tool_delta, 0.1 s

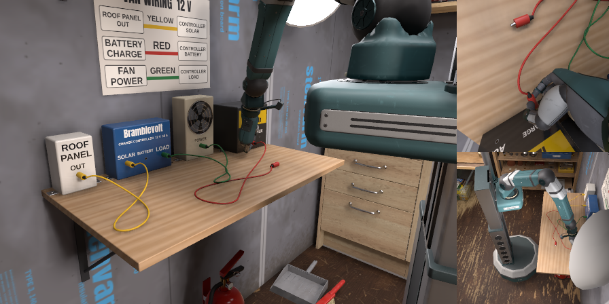R 85 282 1116, 16 61 78, -41 76 -51, 3, tips 18 33 107, 18 57 108, 6 46 62. Base. Camera 322, 0 27 96, 100 -1 0

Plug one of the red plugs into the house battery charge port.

R501490515500500497497t500506497i502490494m500500500
